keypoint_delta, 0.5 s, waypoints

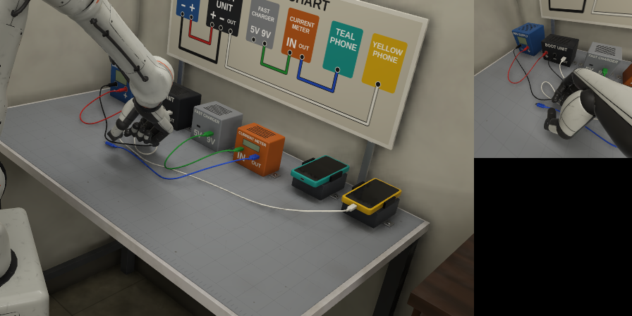R -213 630 1326, -54 83 16, 50 17 85, 6, tips 24 47 155, 25 86 157, 9 62 105, -14 57 93, -30 55 85. Base. Camera 674, 6 44 90, 99 -14 0

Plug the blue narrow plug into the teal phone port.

R494505501505504504500501497t500500500i500500500m500500500r500500500l501500499 B500500500
